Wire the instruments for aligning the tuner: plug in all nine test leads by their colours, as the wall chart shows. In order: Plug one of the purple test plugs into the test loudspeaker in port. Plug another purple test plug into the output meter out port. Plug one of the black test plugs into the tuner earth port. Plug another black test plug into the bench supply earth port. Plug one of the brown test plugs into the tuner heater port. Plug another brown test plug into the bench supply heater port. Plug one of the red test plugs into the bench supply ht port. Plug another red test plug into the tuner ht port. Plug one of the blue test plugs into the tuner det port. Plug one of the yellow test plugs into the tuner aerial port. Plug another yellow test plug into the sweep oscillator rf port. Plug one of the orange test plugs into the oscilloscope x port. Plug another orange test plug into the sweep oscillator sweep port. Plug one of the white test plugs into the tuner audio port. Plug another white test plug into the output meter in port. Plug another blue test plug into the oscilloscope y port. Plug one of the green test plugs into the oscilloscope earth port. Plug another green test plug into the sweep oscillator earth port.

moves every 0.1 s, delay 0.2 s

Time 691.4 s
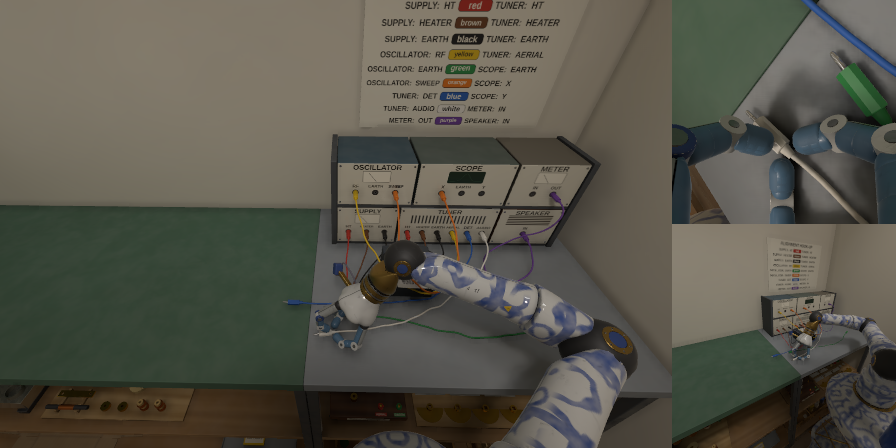C539 R502656343445583492582556512017t500483632i515507632m485507632e608616312 E501539

Rt500499500
Ri496499500m505499500
Ri496499500m500501500
Ri496499500
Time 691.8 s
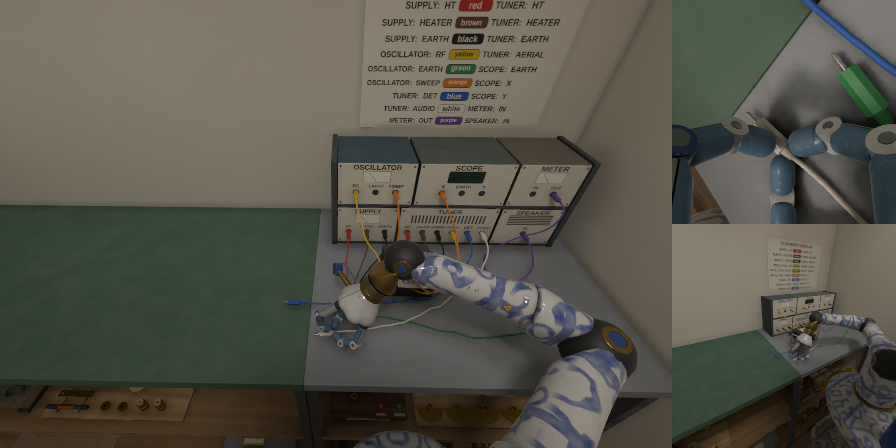C539 R502656343445583491582556512012t500484632i512505632m488505632e608616311 E501539

Ri496499501
Ri496499501
Rt500501500i499501499m502501500
Rt500503499i496499496m505500498
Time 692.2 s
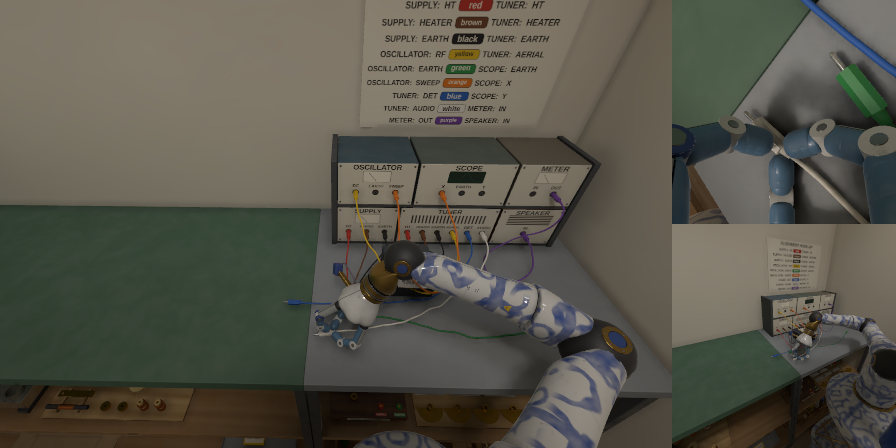C539 R502656343445583491582556512010t500483632i508503633m488504632e608616311 E501539

hold
Rt500503499
hold
hold
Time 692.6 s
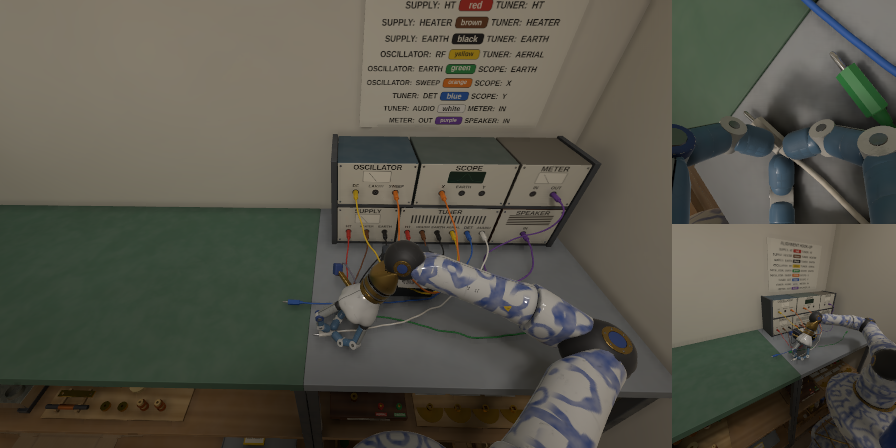C539 R502656343445583491582556512009t500484631i508503632m489504631e608616311 E501539

R491491493
R482477485
R476463478t500502500i495498498m505499498
R478454476500502500500t500502499i494498497m506498497e487471508
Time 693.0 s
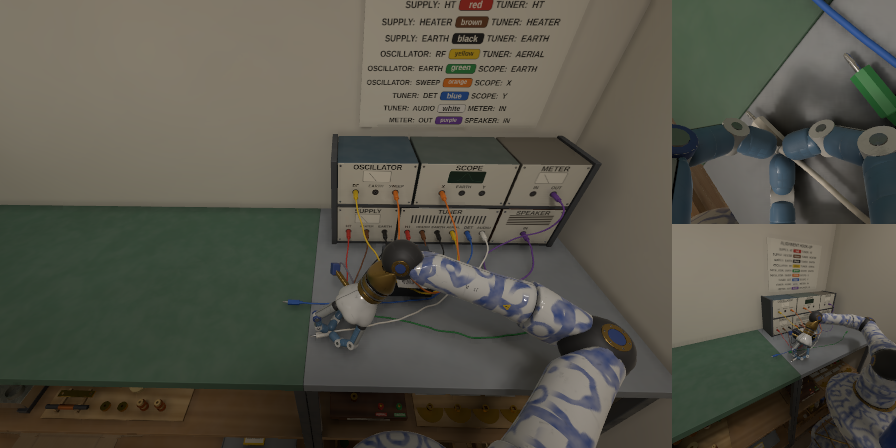C539 R498651339445583491582556512007t500486631i508503632m490505631e606613313 E501539

R498451483500506501500t500503499i493497496
R522452492501510502500t500503499i490494493m506495496
R539458501501511501500t500503499i492495494m505496497
R530475504499507501500t500498503i501501502m498502503
